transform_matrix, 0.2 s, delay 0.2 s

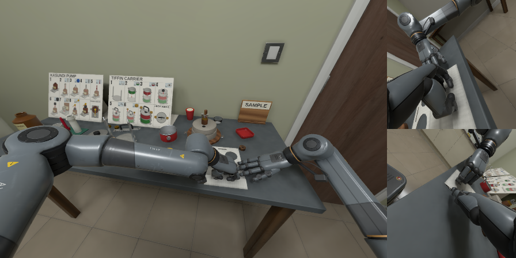R 458 -336 -8, 19 -5 -98, 22 97 -1, 27, tips 58 103 74, 33 142 98, 6 152 103, -22 143 99. L 451 -164 6, 16 -6 -98, 5 100 -5, 3, tips 17 -33 107, 25 -61 109, 6 -44 75, -13 -40 67. Base. Camera 137 -8 467, 83 -8 -56, -9 -100 0
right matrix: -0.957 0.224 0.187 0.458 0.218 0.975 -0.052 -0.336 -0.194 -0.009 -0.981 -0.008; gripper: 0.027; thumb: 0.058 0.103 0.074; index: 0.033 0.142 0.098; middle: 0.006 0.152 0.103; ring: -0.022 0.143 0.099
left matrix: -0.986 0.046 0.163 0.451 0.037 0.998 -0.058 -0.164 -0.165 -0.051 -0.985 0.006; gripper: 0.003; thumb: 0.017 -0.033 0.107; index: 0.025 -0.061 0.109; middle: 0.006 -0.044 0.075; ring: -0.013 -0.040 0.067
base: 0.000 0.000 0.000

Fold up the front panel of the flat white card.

right matrix: -0.960 0.221 0.170 0.458 0.205 0.973 -0.107 -0.338 -0.189 -0.068 -0.980 -0.010; gripper: 0.011; index: 0.033 0.135 0.105; middle: 0.006 0.143 0.112; ring: -0.022 0.145 0.095
left matrix: -0.986 0.046 0.163 0.452 0.037 0.998 -0.057 -0.164 -0.165 -0.050 -0.985 0.004; gripper: 0.005; thumb: 0.018 -0.032 0.109
